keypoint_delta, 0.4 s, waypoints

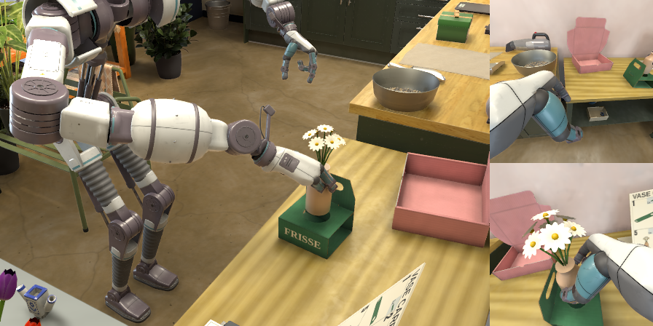R 176 739 1094, 47 74 47, 71 0 -71, 39, tips 22 16 154, 21 95 155, 9 56 79. L 178 719 1746, -21 84 -50, -93 -1 37, 47, tips 21 -12 153, 21 -104 155, 9 -54 93. Base. Camera 918, -1 53 85, 100 2 0

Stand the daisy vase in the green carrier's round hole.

R496531502512499488489499510t503519498i503481497m500500500 L500500500t500500500m500500500 B500500500
